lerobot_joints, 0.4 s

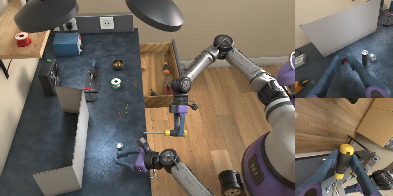R joints 109 64 -112 112 129 -49 23, 459 -186 138, 9 70 -71, -20 71 67, 31. L joints 97 12 -103 78 26 -43 -97, 717 -33 199, 89 -32 -32, -35 -94 -2, 14. Torso joints 24. Camera 648 553 1127, -5 -70 -72, -100 7 0
{"right_j1.pos": 109.1, "right_j2.pos": 63.8, "right_j3.pos": -111.9, "right_j4.pos": 112.1, "right_j5.pos": 129.2, "right_j6.pos": -49.0, "right_j7.pos": 22.7, "right_grip.pos": 31, "left_j1.pos": 97.2, "left_j2.pos": 12.1, "left_j3.pos": -103.0, "left_j4.pos": 77.6, "left_j5.pos": 26.4, "left_j6.pos": -43.5, "left_j7.pos": -96.7, "left_grip.pos": 14, "t1.pos": 24.1}

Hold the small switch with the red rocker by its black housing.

{"right_j1.pos": 115.5, "right_j2.pos": 76.4, "right_j3.pos": -112.7, "right_j4.pos": 114.8, "right_j5.pos": 122.4, "right_j6.pos": -59.9, "right_j7.pos": 37.1, "right_grip.pos": 10, "left_j1.pos": 98.3, "left_j2.pos": 3.7, "left_j3.pos": -108.9, "left_j4.pos": 56.1, "left_j5.pos": 53.1, "left_j6.pos": -25.8, "left_j7.pos": -119.6, "left_grip.pos": 7, "t1.pos": 24.0}
